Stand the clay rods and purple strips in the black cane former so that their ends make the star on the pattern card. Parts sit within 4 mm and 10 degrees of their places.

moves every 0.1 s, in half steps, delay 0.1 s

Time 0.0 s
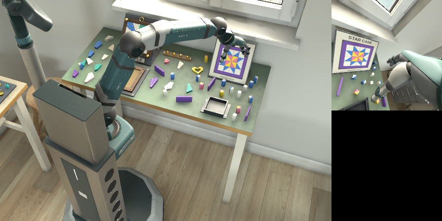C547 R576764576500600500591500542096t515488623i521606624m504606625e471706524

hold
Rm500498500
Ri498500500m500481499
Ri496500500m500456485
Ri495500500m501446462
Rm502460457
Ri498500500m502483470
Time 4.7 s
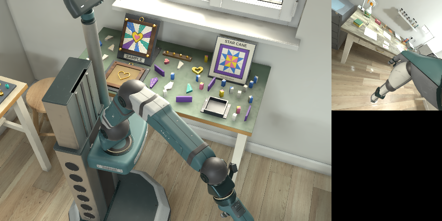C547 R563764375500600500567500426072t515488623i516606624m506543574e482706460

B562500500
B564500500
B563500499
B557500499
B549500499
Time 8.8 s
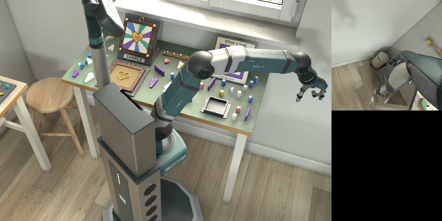C547 R644765516494600499599506514048t515503624i516589624m506543574e532705497

R439512547497490522500t500512484i500488484
R429514555496486526500t501510485i501490490
R423518561493486529500t501511489i501490496
R420518565493486529500t501512496i501490499
R418520566492486531500t501514499i501488500
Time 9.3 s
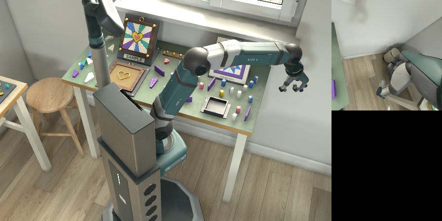C547 R625769529472596493593528524021t517521607i517570608m506543574e528704500

R418520566492486531500t501509500i501488500
R418520564491486529500i501495500
R424518559491486527500t501504500i501495500
R431516555490488524500t500506500
R443514546491490520500t500502499i500498499
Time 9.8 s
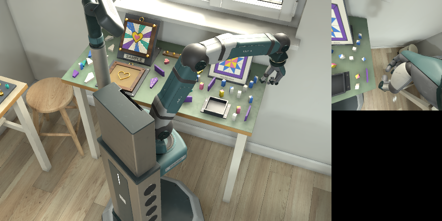C547 R604774545452586481579552532003t518533607i519558608m506543574e527704506

R456510537492492517500t500503497i501492497m500500498
R469508525495494511500t500502500i500499500m500500501
R480506516496496507500t500501500m500500501
R490502506t500505498i500497498m500500499
Rt500501500i500501500m500501500
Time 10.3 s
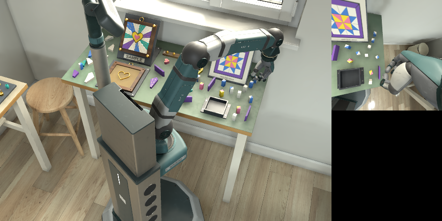C547 R597775550445580475573560533000t518537605i519555607m506543574e528705509

Rt500501499i500499499m500500499
Rt500499502i500503502m500500501
Ri500502501m500500501
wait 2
R501504506500492500500
R501512515500480500500
R500522527500462500500
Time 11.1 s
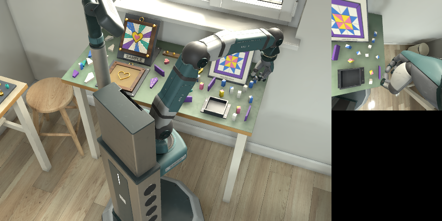C547 R597776551446580474572560534000t518537607i519557608m506544574e528705510

R500532535500444500500
R500540543500428500500
R498546551500418500500
R497546553500416500500
R495548552500414500500
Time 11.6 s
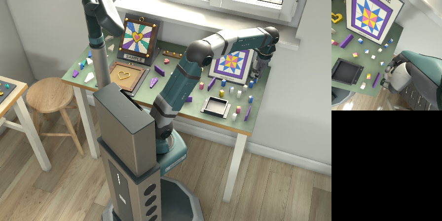C547 R598785561470580447539560570000t518537607i519557608m506544574e533711518

R496548550500414498500
R494548548500414500500
R494546548500414500500
R495546546500414500500
R493548544500418498500
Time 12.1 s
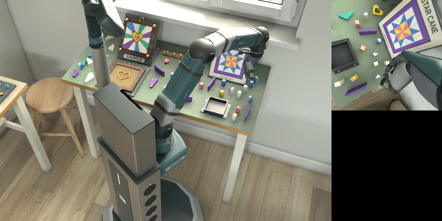C547 R598798574516580442479560577000t518537607i519557608m506544574e535716528

R494546540500422500500
R496542534500434500500
R498536524500450500500
R497528514500470498500
R499516506500486498500
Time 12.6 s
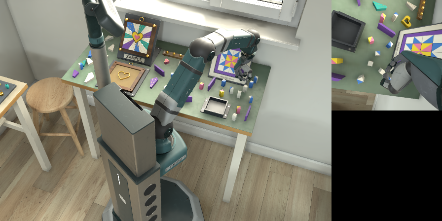C547 R599808583544580459441560554000t518537607i519557608m506544574e536719532

R500506502
R500502500500498500500
hold
hold
Rt500498506m499496495
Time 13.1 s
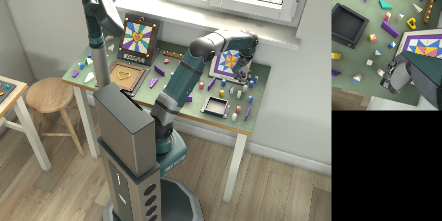C547 R598810584547580462438560550000t518537607i519557608m506544574e536719533

Rt500500508m499498493
Rt500498508m499499493
Rt499494507m500499494
Rt499493506
Rt499494505
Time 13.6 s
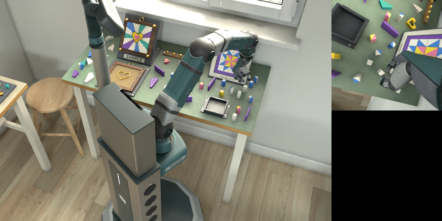C547 R598810584547580462438560550002t517532618i519557608m505541565e536719533

Rt499496503
Rt499497502
Rt499497502
hold
Rt500498501
Rt500498501
R500502500t501500500
R502508500500502500500t501500500
R502516500t501500500
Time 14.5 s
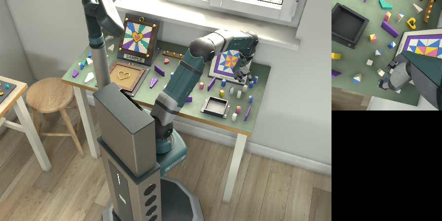C547 R599811584547580462438560550009t516524623i519557608m506540564e536720533

R502526500500502500500t501500500
R502532499500502500500
R502526499500502500500t501500500
R503518497
R503510497
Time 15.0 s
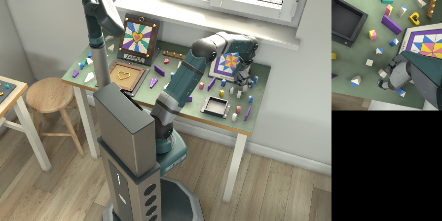C547 R599817583546580461439560551010t517524623i519557608m506540564e538722535

Rt501500500
hold
hold
Rt501504500
Rt500507499
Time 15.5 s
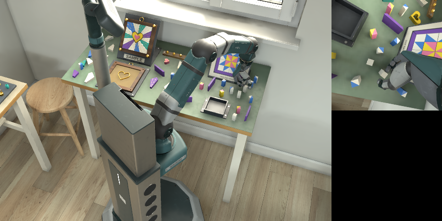C547 R599818583546580461439560551009t518525623i519557608m506540564e538722535

Rt500507499
Rt500507499
Rt502507499
Rt502507499
R502500500t502507499
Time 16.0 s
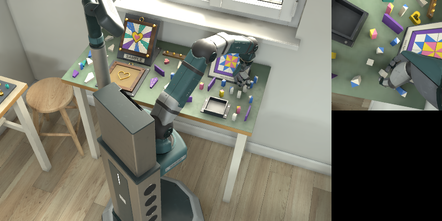C547 R599818583546580461439560551002t519532623i519558608m506540564e538722534

Rt502507499
hold
hold
R500498500
R500492500
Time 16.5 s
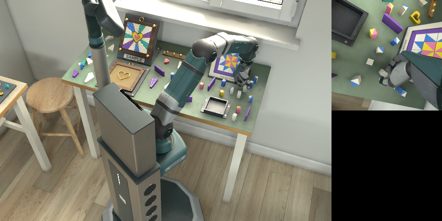C547 R600817583546580461439560551001t520533623i519559608m506540564e538722535

R500476500
R500460498
R501448488500502500500
R503446472500504500500
R501456447500508500500
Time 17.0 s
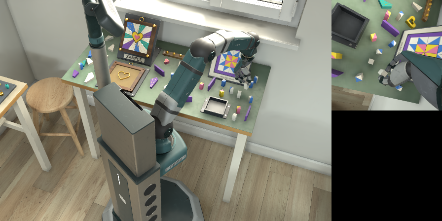C547 R600809582546580461439560552001t520534623i519559609m506540564e536719532

R498468423500510500500
R485484404500508500500
R469494393
R446500394500494502500
R428500398500488502500
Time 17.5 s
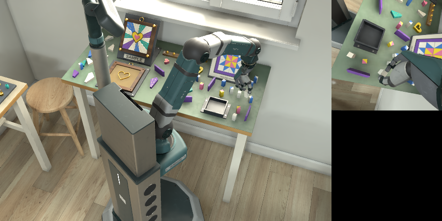C547 R595803559544580459442560555001t520534623i519559609m506540564e529709519

R419500402500484502500
R415500403500482502500
R419502412500480502500
R423502429500478502500
R435502470500476502500
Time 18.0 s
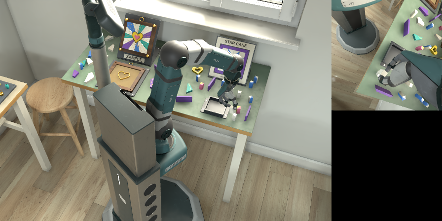C547 R572804534551580468433560543001t520534623i519559609m506540564e505697499

R452500511500474502500
R471502544500474502500
R484504558500476502500
R494504548500484502500
R499502531500490500500
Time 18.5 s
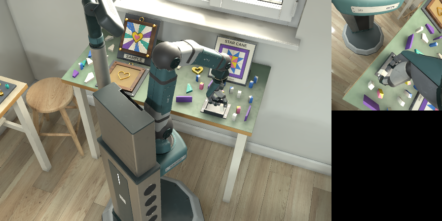C547 R565804543556580478425560528001t520534623i519559609m506540564e503697499

R499502512
hold
hold
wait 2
R500504500
R498510500500498500500
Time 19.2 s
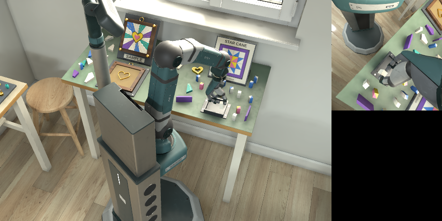C547 R565804545557580480425560527001t520534623i519559609m506540564e504697500

R498520500
R498530500
R498536500
R498536500
R500528500
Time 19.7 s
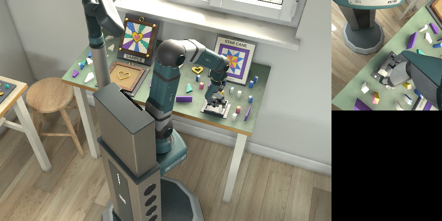C547 R565812545557580480425560527001t520534623i519559609m506540564e507698503

R500520500
R500512500
R500506500
hold
hold
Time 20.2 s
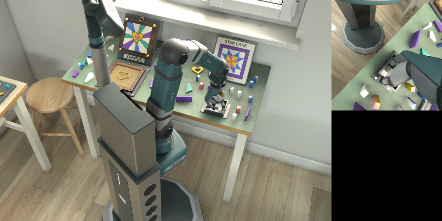C547 R565815545557580480425560527001t520534623i519559608m506540564e509699505

hold
Rt503494501i500499500
Rt502493502i500499500
Rt502492502i500501500
Rt500492501i500501500
Rt498495500
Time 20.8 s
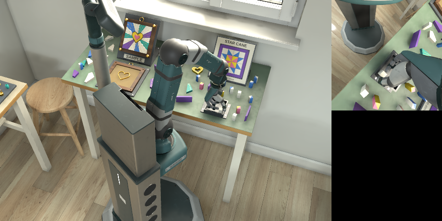C547 R565815545557580480425560527008t523526625i519559608m506540564e508699505

Rt497495500
Rt497495500
Rt497494500
Rt497494500
Rt497494500
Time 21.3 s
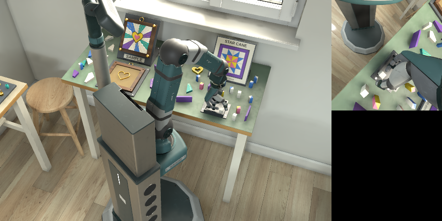C547 R565815545557580480425560527017t519518625i519559608m506540564e508699505

Rt498494500
Rt498494500
Rt499494499
R500498500t499495499
R498492500t499496499
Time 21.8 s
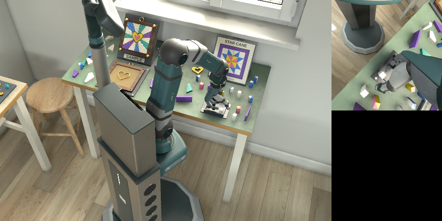C547 R565815545557580480425560527026t516509625i519559608m506540564e508699505

R498476500
R498462500
R498462500
R500472502
R501484502t501501500
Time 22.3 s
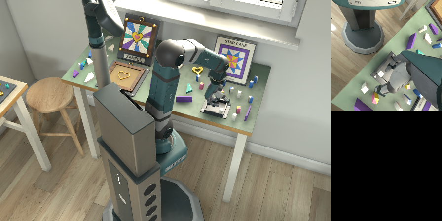C547 R564808544557580480425560527029t515506624i519559608m506540564e504698501

R500494500t501500500
Rt501499500
Rt501499500
Rt501499500
Rt501499500
hold
Rt501499500
R500500502t500501498i500497499m501503510
R491500510500506500500t500508491
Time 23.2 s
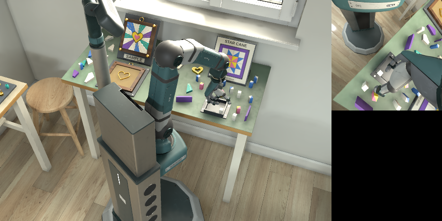C547 R564807545557580480425560527030t517504624i519559608m506540564e504698501

R482500522500516500500t499511483m500503508
R465500541500530500500t499510485
R451502558500542500500t499509491
R438502575500552500500t500509497
R430502586500560500500t501512499
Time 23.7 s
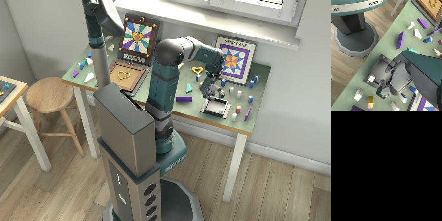C547 R556807554550580467433560544015t516520607i519557608m506543574e505698506

R426500591500564500500t501512500
R424500591500566500500t501512500
R425502589500566500500t500500499i500498499
R425502589502566499500t500502497i501493497m500500498
R425502587502566499500t500501500i500500501m500501500
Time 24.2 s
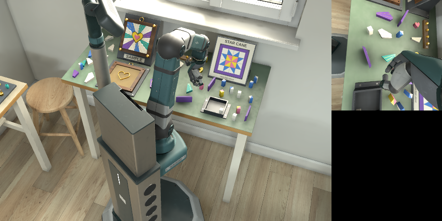C547 R536807577524580444468561573002t517533606i519556607m506543574e506702519

R425502587500566500500m500500501
R428504585500564500500t500503501i499504501
R429504581502562500500t501502499i501498498m500500499
R441506566502552499500t500502500i500501500m500500499
R455510551502540500500m500500501
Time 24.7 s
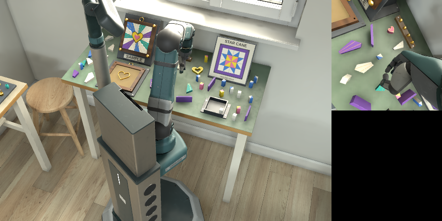C547 R516808598491580440512561579000t518536606i519555607m506544574e503707531

R474512531502524500500m500500501
R486510515502512500500
hold
R500502502500502500500
R500500500
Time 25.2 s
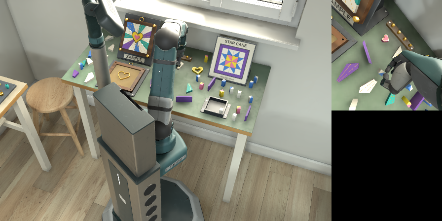C547 R510810604482580443524560576000t517537606i519557608m506544575e502708534

hold
Rt501498506m499496495
Rt501500508m499499492
Rt500499508m499499492
Rt499495508m500499494
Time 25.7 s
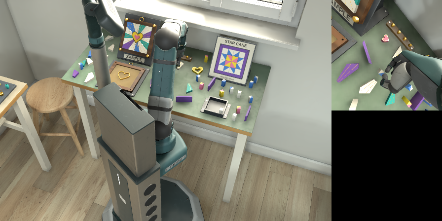C547 R510810604481580443525560576000t518536612i519557608m506541570e502708535

Rt498493506
Rt499493505
Rt499495503
Rt499496503
hold
Rt500498502
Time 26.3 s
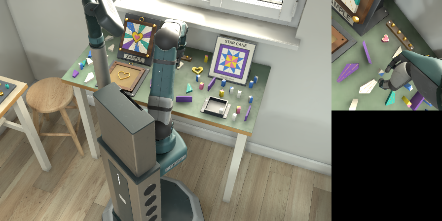C547 R510810604481580443525560576010t516524624i519557608m506540564e502708535

Rt500498501
hold
Rt499498501
Rt501499500
R500508500t501499500
R500516500t501499500
R500526500500498500500
R500532498
R499528498
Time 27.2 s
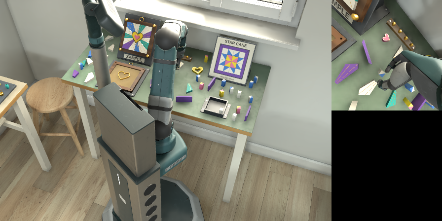C547 R510814604482580442524560576012t516522624i519557608m506540564e503710537

R499518498
R499508496
hold
R500500498
hold
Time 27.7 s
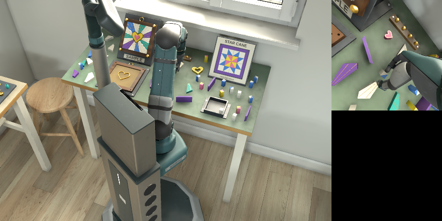C547 R510818604482580443524560576012t516522624i519557608m506540564e503710537

hold
Rt500498500
Rt500507500
Rt499507500
Rt499507499
Rt500507499
Rt501507499
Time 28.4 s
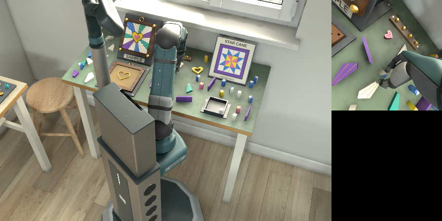C547 R510818604482580443524560576004t516529624i519557608m506540564e503710537

Rt501507499
Rt502507499
Rt502507499
hold
hold
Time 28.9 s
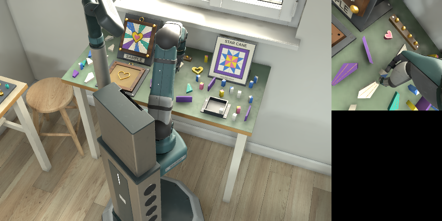C547 R510818604482580443524560576002t517533624i519558608m506540564e503710537

R500498500
R500492500
R500478500
R500462498500498500500
R506450491500494500500
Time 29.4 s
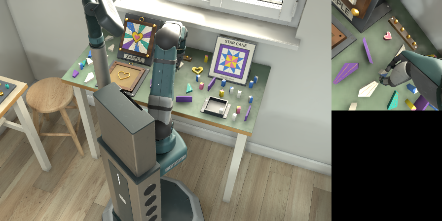C547 R510813603482580443524560576001t517534624i518559609m506540564e503709535

R513446482500486500500
R527454465500470500500
R542468448500456500500
R555484429498442500500
R562494416498432500500
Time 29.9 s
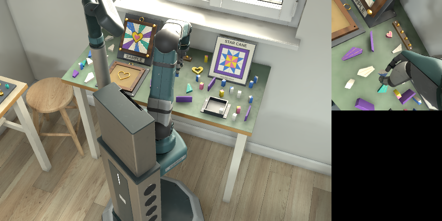C547 R519804592501580440499560580001t518534624i518559609m506540564e503703524

R565500411498426500500
R568500408500424500500
R569500406500424500500
R567500405498426500500
R567500405498426500500
